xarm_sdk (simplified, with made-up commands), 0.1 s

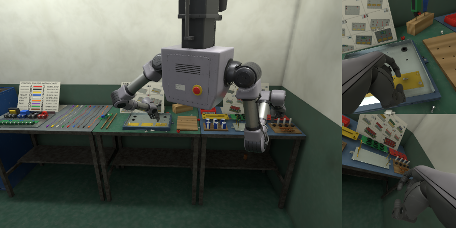R 461 -310 1007, 0 0 -100, 100 0 0, 11, tips 15 28 108, 22 65 109, 5 43 74, -11 40 66, -27 38 59. L 348 503 850, 15 -33 -93, -74 -66 12, 7, tips 15 -31 108, 22 -62 109, 5 -44 74, -11 -40 66, -27 -38 59. Base. Camera -905 -463 1599, 76 51 -40, 56 -83 -1
right.set_servo_cartesian([460.9, -309.9, 1006.6, 179.9, 0.1, 89.8])
right.set_gripper_position(96)
right.move_thumb(15.3, 28.1, 108.2)
right.move_index(22.5, 64.6, 109.4)
right.move_middle(5.0, 43.3, 74.0)
right.move_ring(-11.3, 39.9, 65.8)
right.move_little(-27.1, 38.1, 59.3)
left.set_servo_cartesian([347.8, 503.1, 849.5, 172.8, -20.3, -45.7])
left.set_gripper_position(59)
left.move_thumb(15.4, -31.2, 108.0)
left.move_index(22.3, -62.2, 109.2)
left.move_middle(5.0, -43.5, 74.1)
left.move_ring(-11.3, -39.9, 65.9)
left.move_little(-27.1, -37.7, 59.2)
base.move(0.0, 0.0, 0.0)

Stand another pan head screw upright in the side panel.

right.set_servo_cartesian([460.7, -310.3, 1006.6, 179.9, 0.1, 89.8])
right.set_gripper_position(95)
right.move_thumb(15.3, 28.7, 108.1)
right.move_index(22.4, 64.4, 109.3)
right.move_middle(5.0, 44.0, 73.7)
right.move_ring(-11.4, 39.9, 65.9)
right.move_little(-27.2, 38.0, 59.4)
left.set_servo_cartesian([358.5, 503.7, 838.7, 172.7, -22.9, -47.5])
left.set_gripper_position(63)
left.move_thumb(15.5, -31.3, 108.0)
left.move_index(22.1, -62.7, 109.3)
left.move_middle(5.0, -43.5, 73.8)
left.move_ring(-11.4, -40.0, 65.4)
left.move_little(-27.3, -37.6, 58.7)
